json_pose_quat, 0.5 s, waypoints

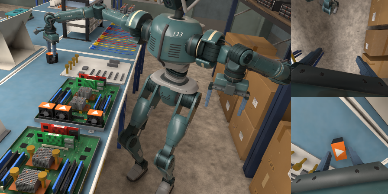R 250 -725 65, 1 -1 -100, -15 -99 1, 54. L 351 408 219, 0 0 -100, -26 97 0, 110. Base. Camera 1183 567 679, -74 -44 -50, -57 81 12
{"right": {"position": [0.250, -0.725, 0.065], "rotation": [0.004, 0.997, -0.075, 0.003], "gripper": 0.054}, "left": {"position": [0.351, 0.408, 0.219], "rotation": [0.001, 0.130, -0.991, 0.001], "gripper": 0.110}, "base": [0.000, 0.000, 0.000]}

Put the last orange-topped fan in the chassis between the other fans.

{"right": {"position": [0.250, -0.725, 0.048], "rotation": [0.004, 0.997, -0.074, 0.004], "gripper": 0.014}, "left": {"position": [0.351, 0.408, 0.218]}}
